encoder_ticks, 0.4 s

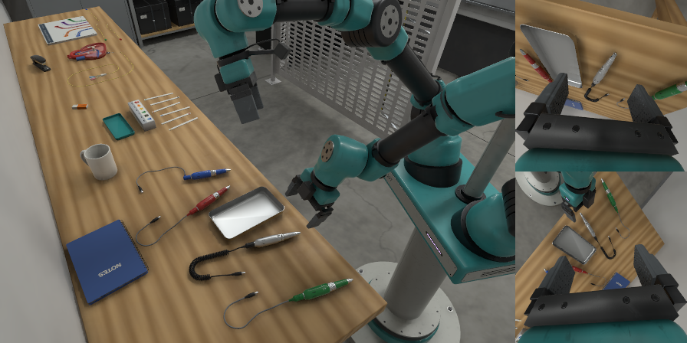R joints -27 47 43 10 101 42, 666 9 387, -24 40 -88, 25 91 34, 94. L joints -21 29 132 -85 21 119, 548 63 114, 38 -9 -92, -31 93 -21, 94. Camera 759 630 783, -12 -73 -67, -98 18 -1
1745,2581,2534,2165,3197,2524,94,1812,2375,3555,1078,2285,3404,94

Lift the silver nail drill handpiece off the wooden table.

1745,2581,2534,2165,3197,2524,94,1806,2374,3555,958,2371,3357,94
